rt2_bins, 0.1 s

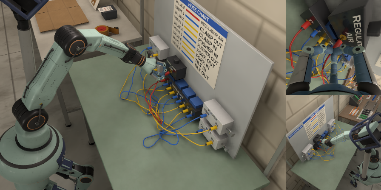R 575 333 145, 77 4 -64, 49 -68 55, 1, tips 0 -8 134, 6 3 130, -8 7 134. Base. Camera 447 -811 1105, 1 72 -70, 100 -2 0

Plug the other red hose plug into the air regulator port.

0 128 128 128 128 128 128 255 128 128 128 127 127 127 129 128 127 128 128 128
